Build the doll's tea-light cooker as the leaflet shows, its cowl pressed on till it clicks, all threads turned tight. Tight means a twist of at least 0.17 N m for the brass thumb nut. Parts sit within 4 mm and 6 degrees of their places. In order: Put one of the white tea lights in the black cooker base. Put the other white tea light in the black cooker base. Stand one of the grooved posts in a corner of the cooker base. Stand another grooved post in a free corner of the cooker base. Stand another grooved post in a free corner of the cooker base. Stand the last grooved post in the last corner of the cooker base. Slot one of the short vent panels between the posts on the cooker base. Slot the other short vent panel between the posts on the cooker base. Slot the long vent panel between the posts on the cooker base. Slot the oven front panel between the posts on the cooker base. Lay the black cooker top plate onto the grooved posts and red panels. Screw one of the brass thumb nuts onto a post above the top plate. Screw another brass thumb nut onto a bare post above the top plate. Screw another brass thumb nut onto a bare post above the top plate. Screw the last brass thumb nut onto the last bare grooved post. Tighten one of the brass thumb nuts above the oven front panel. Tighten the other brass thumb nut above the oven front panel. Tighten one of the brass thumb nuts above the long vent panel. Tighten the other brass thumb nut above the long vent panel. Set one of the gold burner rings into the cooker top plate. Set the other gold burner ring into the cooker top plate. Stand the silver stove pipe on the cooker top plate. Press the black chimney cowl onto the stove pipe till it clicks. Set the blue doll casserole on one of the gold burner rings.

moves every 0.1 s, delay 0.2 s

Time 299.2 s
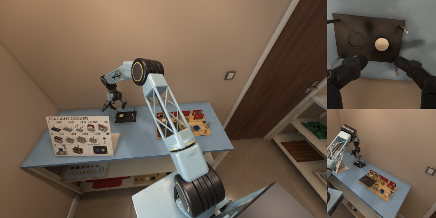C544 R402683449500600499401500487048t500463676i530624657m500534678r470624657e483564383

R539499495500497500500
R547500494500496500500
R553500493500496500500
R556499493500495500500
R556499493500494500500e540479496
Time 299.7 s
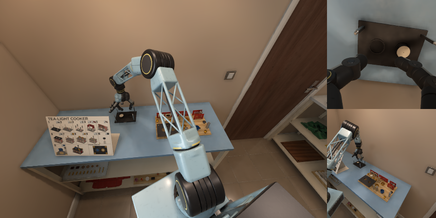C544 R421683447500600499402500481048t500463676i530624657m500534678r470624657e494555382

R556500493500494500500
R556500493499495500500
R555500493499495500500
R555500493500494499500
R556500493500494499500
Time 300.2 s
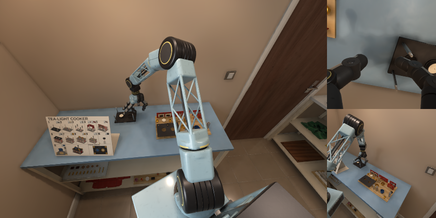C544 R450683443499600500404499472048t500463676i530624657m500534678r470624657e513544378

R556500492499494500500
R555500493499495500500
R553500493500495500500
R548500494500496499500
R543500494500497499500
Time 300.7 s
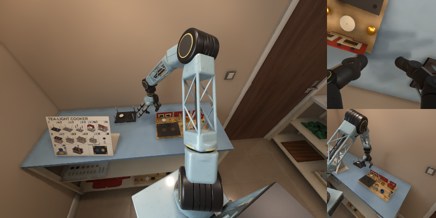C544 R479683439499600500408499462048t500463676i530624657m500534678r470624657e531536373

R536500496500497500500
R530500496
R521501497499499500500
R514502498499499499500
hold
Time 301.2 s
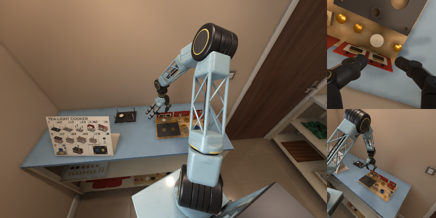C544 R498683437499600500410499457048t500463676i530624657m500534678r470624657e543532368

hold
R500500500
hold
R500501500
R500507500
R500515501
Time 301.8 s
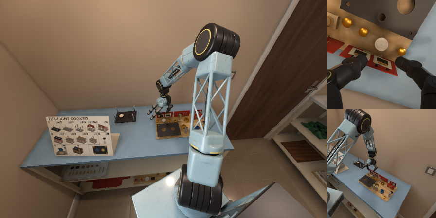C544 R501684436500600500410500456048t500463676i530624657m500534678r470624657e545532368

R500525501
R500531501
R500532500501501500500
R500531500
R500527500e498516514
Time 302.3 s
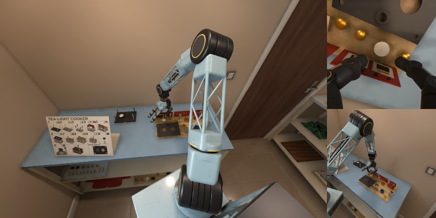C544 R501693437500600499410500456048t500463676i530624657m500534678r470624657e543537373

R500522500
R501516500
R500510500
R499505500
hold
